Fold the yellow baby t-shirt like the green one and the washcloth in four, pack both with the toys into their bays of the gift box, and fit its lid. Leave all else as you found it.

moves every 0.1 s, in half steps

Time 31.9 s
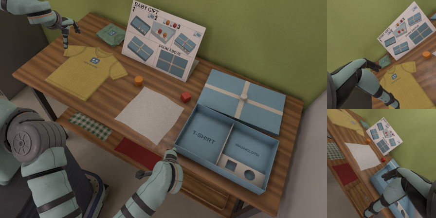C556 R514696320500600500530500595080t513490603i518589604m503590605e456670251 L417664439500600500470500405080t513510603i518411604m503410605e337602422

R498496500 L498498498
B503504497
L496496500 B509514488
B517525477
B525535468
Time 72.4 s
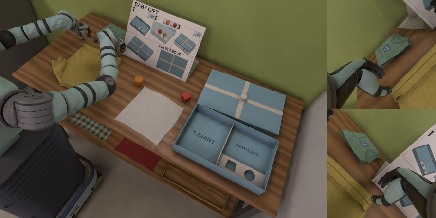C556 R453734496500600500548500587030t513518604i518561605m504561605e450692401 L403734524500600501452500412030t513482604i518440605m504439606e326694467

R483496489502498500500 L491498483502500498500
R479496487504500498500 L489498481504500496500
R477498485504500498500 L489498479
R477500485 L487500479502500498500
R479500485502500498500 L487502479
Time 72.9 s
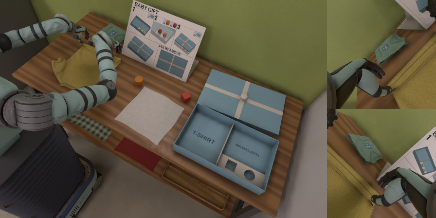C556 R447735493501600503548497588030t513518604i518561605m504561605e451695398 L400735519502600504452504412030t513482604i518440605m504439606e321699467

R479502485502500498500 L489502479502500498500
R481502487502500500500 L491502481
R483504487 L491504481
R483506489 L491504483
R485506489e500502498 L491508485
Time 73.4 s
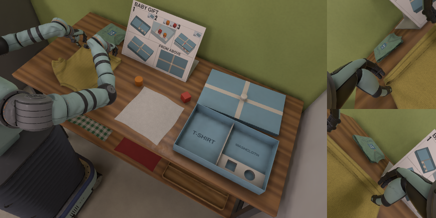C556 R443737490502600504548495588030t513518604i518561605m504561605e451699396 L398737514503600504452505412030t513482604i518440605m504439606e316702465

R487510489 L493512486
R489514489 L495514486
R491518489 L495516486
R492518492 L495516490e494504500
R494512494 L496514492
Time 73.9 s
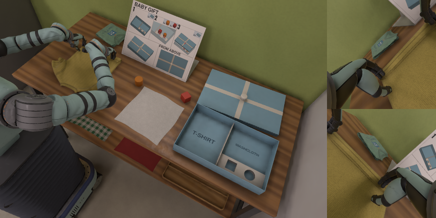C556 R440742488502600504548496588030t513518604i518561605m504561605e451701394 L397742512503600504452505412030t513482604i518440605m504439606e314705464

R496508496 L496508494
L498502496
R498498496
hold
hold
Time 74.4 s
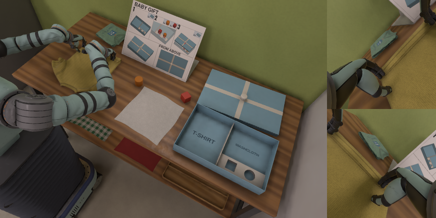C556 R440743488502600504548496588030t513518604i518561605m504561605e450702394 L397743511503600504452505412030t513482604i518440605m504439606e314706463

R502498500502500498500t500497500i500503500m500503500 L500498500502500500500t500503500i500496500m500497499
R502498502t500491500i500509500m500509500 L502498502t500509500i500491500m500491499
R502496504t500486500i500514500m500514500 L502496502t500514500i500486500m500486499
R502496504t500483500i500517500m500517500 L502496504t500517500i500483500m500483500
R502496502t500483500i500518500m500518500 L502496504t500517500i500482500m500482500
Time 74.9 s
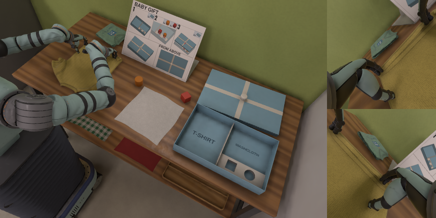C556 R441743489503600505548495588061t512503605i518577606m504576605e450702394 L397743512503600505452506412061t513497605i518423605m504423605e314705464

R502496502t500484499i500515499m500516500 L502496502t500516499i500485499m500484500
R502496504 L502496502i500490498
R502496504 L502496504i500496499
R502496502 L502496504i500499500
R502496502 L502496502
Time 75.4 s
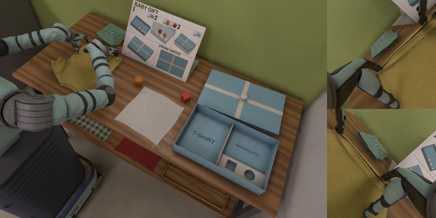C556 R441743490503600505548495588080t512490603i518589604m504589605e450701395 L398743514503600505452506412080t513510603i518411604m504410605e316704464

R502496504 L502496502
L502496504
R502498502 L502496504
R502498504 L502496502
R502496502 L502496502i500499500
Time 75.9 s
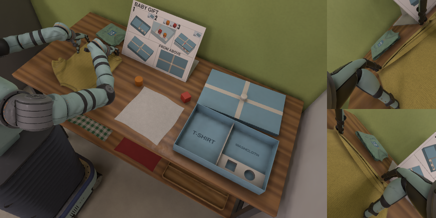C556 R442743492503600505548495588080t512490603i518589604m504589605e449700396 L399743515503600505452506412080t513510603i518412604m504410605e317704464

R502496502 L502496502
R502496502 L502496502
R502496502 L502496502
R502496504 L502496502
R502496504 L502498504
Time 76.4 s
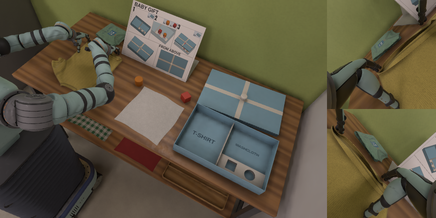C556 R443743493503600505548495588080t512490603i518589604m504589605e448700397 L400743517503600505452506412080t513511603i518411604m504410605e318703465

R502496502 L502498504
R502496502 L502496502
hold
hold
hold
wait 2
